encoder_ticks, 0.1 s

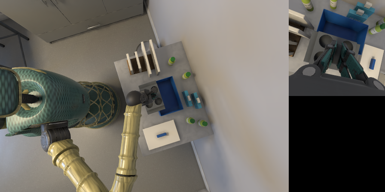R joints 127 38 68 125 89 68 75, 652 -41 211, 44 9 -90, 20 -98 0, 13. Torso joints 542. Base. Camera 599 -111 1154, 0 8 -100, 99 -12 -1
3489,2481,2823,3470,3056,2818,2901,13,542,0,0,2048

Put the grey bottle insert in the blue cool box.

3465,2460,2809,3391,3047,2798,2849,0,542,0,0,2048
